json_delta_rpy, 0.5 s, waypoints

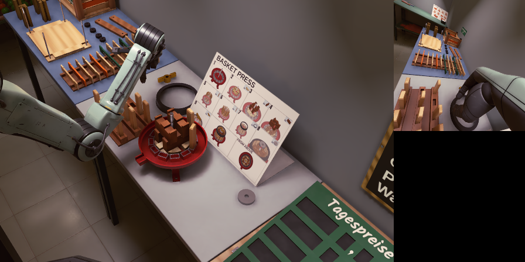R 465 413 200, -10 2 -99, 19 98 0, 6, tips 19 38 148, 21 75 150, 8 52 90, -13 48 79. Base. Camera 371 -739 1103, 17 68 -72, 97 -23 0

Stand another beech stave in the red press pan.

{"arm": {"position": {"x": -60.6, "y": 89.0, "z": -48.2}, "rotation": {"roll": 0.6, "pitch": 3.6, "yaw": 30.9}, "thumb": {"thumb_x": 0.1, "thumb_y": 0.3, "thumb_z": 0.0}, "index": {"index_x": -0.2, "index_y": -0.6, "index_z": 0.0}, "middle": {"middle_x": -0.1, "middle_y": 0.1, "middle_z": 0.2}, "ring": {"ring_x": 0.0, "ring_y": 0.0, "ring_z": 0.1}}, "base": {"forward": -0.2, "left": 0.0, "turn_left": 0.0}}
